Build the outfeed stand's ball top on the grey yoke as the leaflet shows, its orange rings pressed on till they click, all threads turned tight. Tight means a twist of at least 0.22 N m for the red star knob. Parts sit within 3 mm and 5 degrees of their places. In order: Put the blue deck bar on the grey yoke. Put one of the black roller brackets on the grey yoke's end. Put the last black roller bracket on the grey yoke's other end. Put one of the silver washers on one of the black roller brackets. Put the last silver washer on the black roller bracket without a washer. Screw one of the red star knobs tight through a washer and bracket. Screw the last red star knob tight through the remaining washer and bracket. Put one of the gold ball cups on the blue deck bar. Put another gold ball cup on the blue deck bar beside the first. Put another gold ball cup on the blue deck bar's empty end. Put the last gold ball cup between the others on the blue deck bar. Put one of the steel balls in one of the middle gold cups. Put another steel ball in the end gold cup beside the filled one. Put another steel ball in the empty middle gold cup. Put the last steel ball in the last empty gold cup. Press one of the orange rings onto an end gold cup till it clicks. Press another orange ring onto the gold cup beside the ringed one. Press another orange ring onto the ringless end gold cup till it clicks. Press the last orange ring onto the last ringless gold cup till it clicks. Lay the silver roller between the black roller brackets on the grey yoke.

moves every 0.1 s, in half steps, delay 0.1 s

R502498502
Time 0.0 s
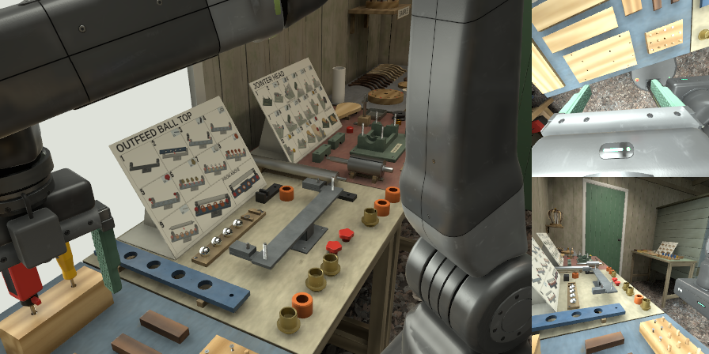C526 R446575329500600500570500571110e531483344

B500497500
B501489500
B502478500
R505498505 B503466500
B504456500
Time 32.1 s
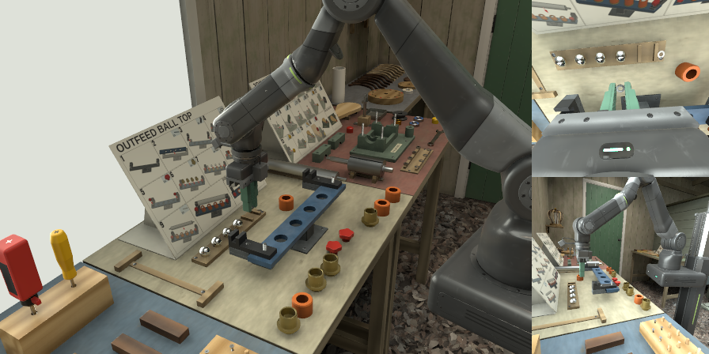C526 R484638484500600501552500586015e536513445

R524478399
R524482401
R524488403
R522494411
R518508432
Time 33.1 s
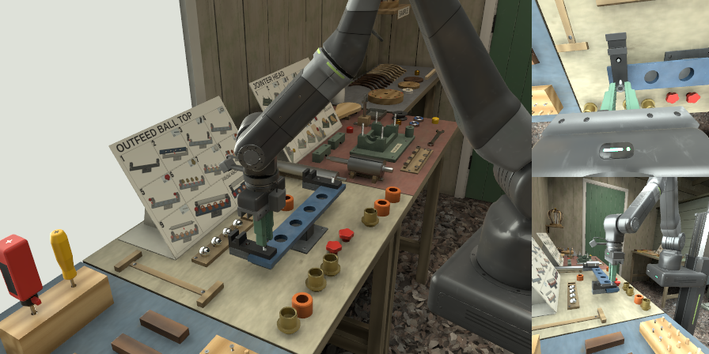C526 R492636446500600500552500586015e543503424

R502500500
R502504502
R502508502
R502510500
R502510498
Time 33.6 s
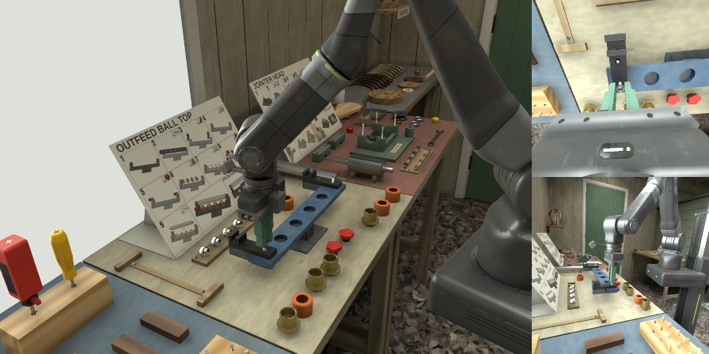C526 R492637447500600500552500585015e542503424

R502508500
R502504500
hold
hold
R504504501
R504510501500500500511
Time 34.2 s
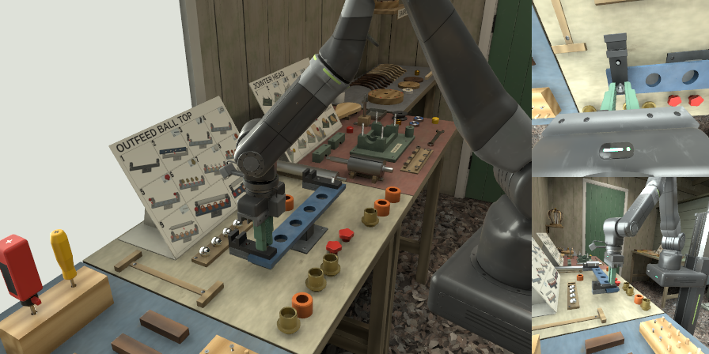C526 R492639447500600500552500585015e541505425

hold
hold
hold
R502494500
R502476500
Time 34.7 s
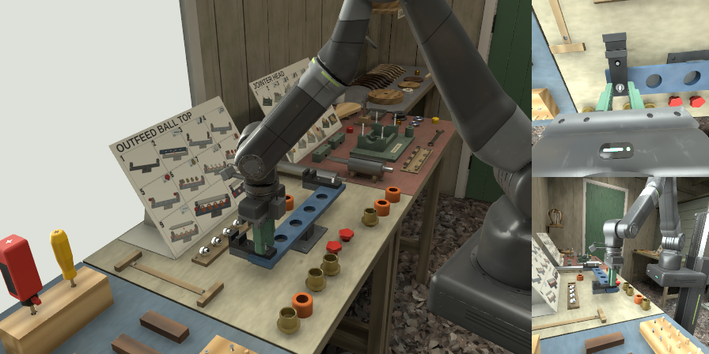C526 R492640447500600500552500585026e540505425

R502458502500502500500
R502454513500510500500
R502462529500520500503
R499480557500538500500
R496498583500554500500
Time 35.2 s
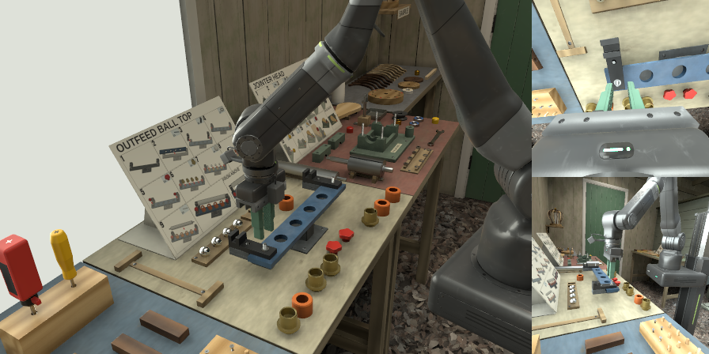C526 R492632450500600500558500581026e545501426

R495514595500564500500
R497522597500566500500
R497526597502566500500
R497528597502566500500
R495528597502566500500
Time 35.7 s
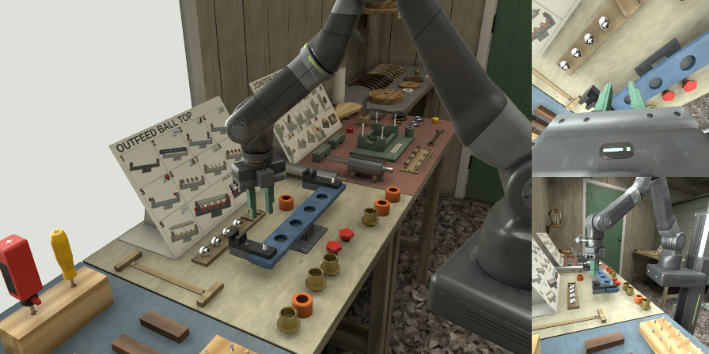C526 R490635475500600499593500536029e541507440

R495528595500564502500
R498530593500562502500
R498532589502560500500
R496536583502556500500
R498538573500550500500
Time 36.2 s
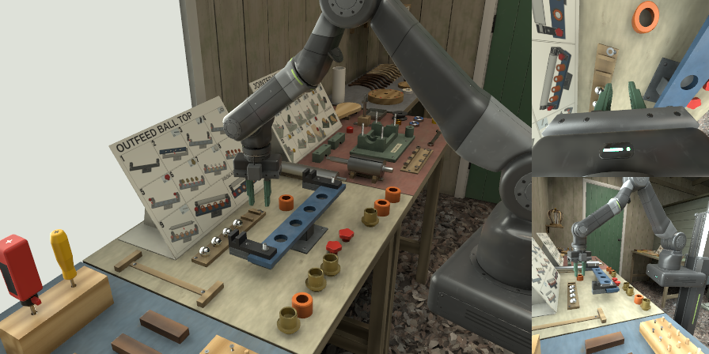C526 R488644501500600499597500476029e536519456

R500538553500536500500
R500532531502522500500
R500518512
hold
R500498500
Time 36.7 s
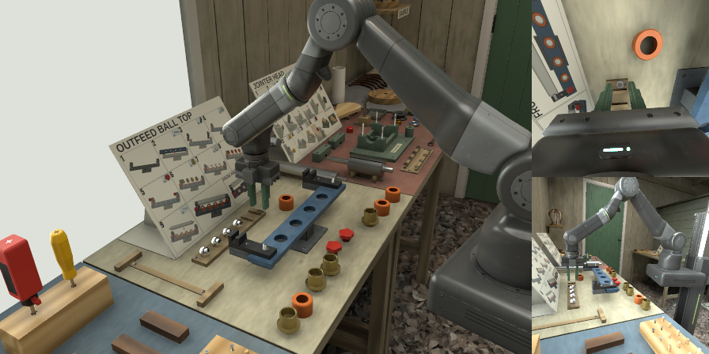C526 R488653513500600499585500448029e533529465

hold
R502500498
R502510498
R502518498
R502516500
R502510500500500500497
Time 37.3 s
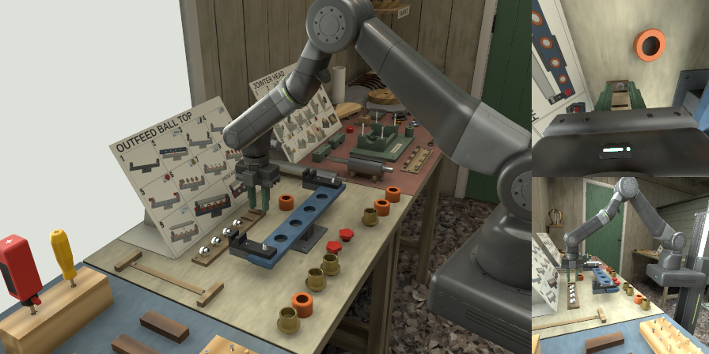C526 R488655513500600500586500448029e532530466

R502504498500500500496
hold
hold
R500500498500500500497
hold
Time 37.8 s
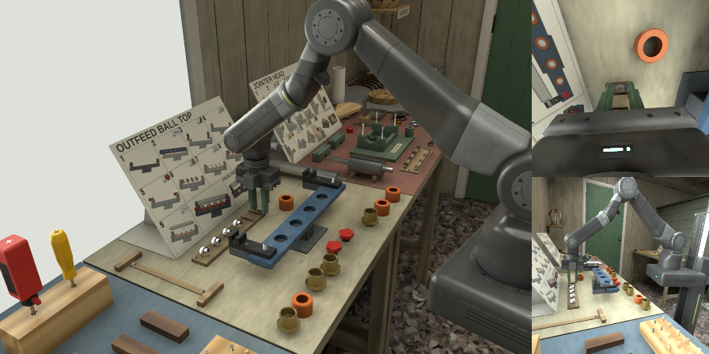C526 R488657513500600500586500449025e531531466

R502500500500500500497
hold
R502500500500502500497
hold
R502500498500500500497
